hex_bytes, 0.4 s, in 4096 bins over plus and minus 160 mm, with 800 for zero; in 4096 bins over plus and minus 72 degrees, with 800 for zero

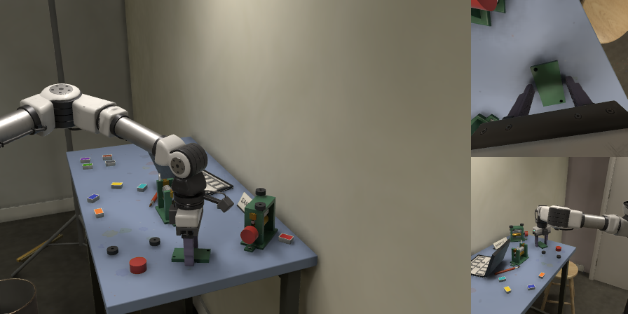R -100 589 952, 0 100 0, -5 0 -100, 62. Base. Camera 603, 0 35 94, 100 0 0

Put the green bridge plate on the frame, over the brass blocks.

800800800800800800AE5800800800
